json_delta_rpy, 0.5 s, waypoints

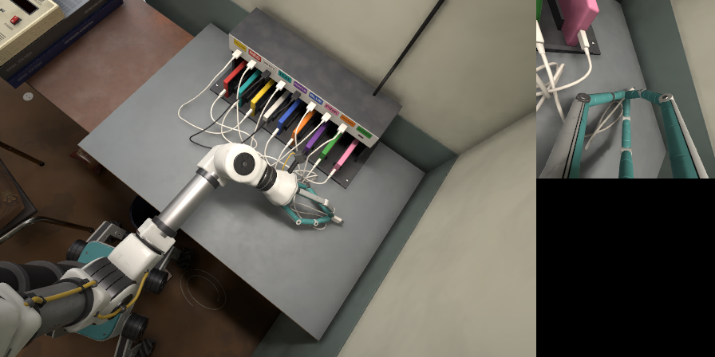R 414 -614 35, 3 -84 -55, -85 -30 42, 0, tips 0 -6 199, 3 2 197, -5 5 200. Base. Camera 180 -464 841, 32 3 -95, 33 -94 8

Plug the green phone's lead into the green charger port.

{"arm": {"position": {"x": 0.5, "y": 1.5, "z": 44.0}, "rotation": {"roll": -1.1, "pitch": -13.2, "yaw": 9.0}, "thumb": {"thumb_x": 0.0, "thumb_y": 7.1, "thumb_z": -2.3}, "index": {"index_x": -4.1, "index_y": -2.3, "index_z": -1.5}, "middle": {"middle_x": 10.1, "middle_y": -8.0, "middle_z": -5.0}}, "base": {"forward": 0.0, "left": -0.1, "turn_left": 0.0}}
